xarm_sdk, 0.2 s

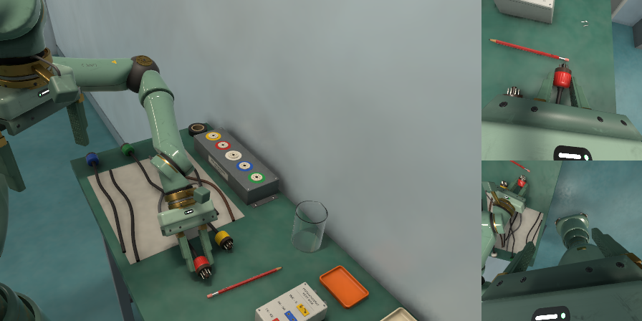R 405 73 1199, 0 0 -100, 0 -100 0, 110. L 555 222 886, 52 -42 -74, -62 -78 1, 30. Camera 822 -232 1525, -31 75 -58, 92 40 3
right.set_servo_cartesian([405.1, 73.1, 1198.7, 180.0, 0.1, 0.0])
right.set_gripper_position(850)
left.set_servo_cartesian([554.5, 222.2, 886.3, 179.3, -42.4, -38.0])
left.set_gripper_position(235)

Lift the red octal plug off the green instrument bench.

right.set_servo_cartesian([405.9, 73.3, 1199.2, 180.3, 0.4, 0.0])
right.set_gripper_position(541)
left.set_servo_cartesian([588.0, 195.8, 898.7, 179.6, -42.5, -38.2])
left.set_gripper_position(0)
